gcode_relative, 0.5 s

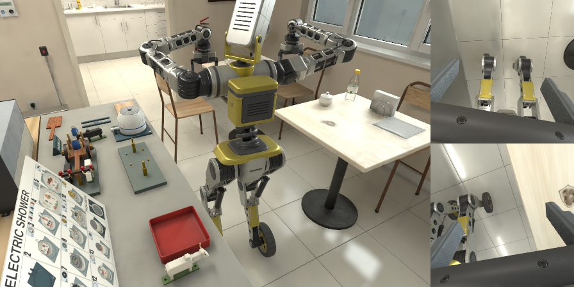R 287 -404 241, 0 0 -100, 0 -100 0, 110. L 380 51 222, 0 0 -100, -16 -99 0, 110. Base. Camera -966 478 697, 79 -28 -54, -34 -94 -1

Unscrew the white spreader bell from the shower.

T2 G91 G1 X-22.2 Y113.9 Z-0.3 A0.0 B-0.2 C-14.2 S110.0
